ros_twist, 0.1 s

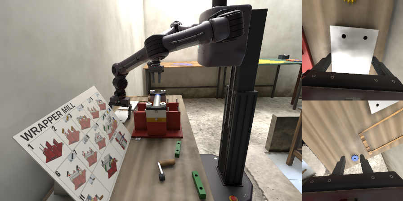R 399 -267 152, 0 0 -100, 91 -41 0, 40. L 611 71 21, 11 -2 -99, 99 -10 11, 107. Base. Camera 338 960 440, 8 -94 -34, -100 -7 -4

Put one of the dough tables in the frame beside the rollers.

right_twist: {linear: {x: 0.000, y: 0.000, z: 0.000}, angular: {x: 0.00, y: 0.00, z: 0.00}}
right_gripper: {position: 0.040}
left_twist: {linear: {x: 0.006, y: 0.001, z: 0.099}, angular: {x: 0.00, y: 0.00, z: 0.00}}
left_gripper: {position: 0.095}
cmd_vel: {linear: {x: 0.000, y: 0.000}, angular: {z: 0.00}}
